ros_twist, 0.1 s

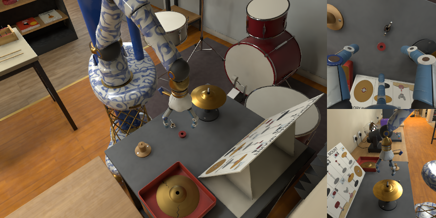R 437 192 109, -1 0 -100, -6 100 0, 102, tips 0 -65 147, 49 28 147, -47 27 147. Base. Camera 1015 -16 824, -67 16 -72, 33 94 -9

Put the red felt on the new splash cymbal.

twist: {linear: {x: -0.001, y: 0.001, z: -0.154}, angular: {x: 0.00, y: 0.00, z: 0.00}}
gripper: {position: 0.084}
thumb: {thumb_x: 0.000, thumb_y: 0.023, thumb_z: 0.000}
index: {index_x: -0.030, index_y: -0.017, index_z: 0.000}
middle: {middle_x: 0.028, middle_y: -0.016, middle_z: 0.000}
cmd_vel: {linear: {x: 0.000, y: 0.000}, angular: {z: 0.00}}
